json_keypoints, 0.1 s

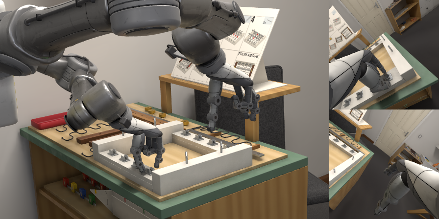R 505 -396 235, 0 0 -100, 100 -1 0, 104, tips 9 -10 133, 26 112 135, 7 113 135, -11 43 72. L 450 -139 66, 3 0 -100, -100 -1 -3, 15, tips 15 -29 134, 16 -73 135, 7 -47 79, -11 -44 71. Base. Camera -300 -1278 592, 56 79 -26, 81 -59 -5
{"right": {"points": [504.6, -396.2, 355.4, 442.7, -395.7, 235.4, 566.4, -396.6, 235.4], "thumb": [8.7, -10.1, 133.0], "index": [25.9, 112.2, 134.9], "middle": [6.5, 112.7, 135.3], "ring": [-11.0, 43.1, 71.6]}, "left": {"points": [446.2, -139.0, 186.3, 432.7, -139.2, 65.8, 467.7, -138.8, 67.0], "thumb": [15.0, -28.7, 134.1], "index": [16.4, -72.8, 135.4], "middle": [7.3, -47.0, 78.9], "ring": [-10.8, -43.8, 70.8]}, "base": [0.0, 0.0, 0.000]}

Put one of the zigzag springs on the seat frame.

{"right": {"points": [504.7, -396.1, 355.4, 442.8, -395.7, 235.4, 566.5, -396.6, 235.3], "thumb": [8.8, -9.9, 133.1], "ring": [-10.8, 43.1, 72.3]}, "left": {"points": [452.5, -118.0, 206.5, 439.3, -118.2, 86.0, 473.9, -117.8, 87.2], "thumb": [14.9, -29.3, 134.1], "index": [16.6, -72.6, 135.5], "middle": [6.3, -46.9, 80.5], "ring": [-10.8, -43.7, 70.6]}, "base": [0.1, 0.0, 0.000]}
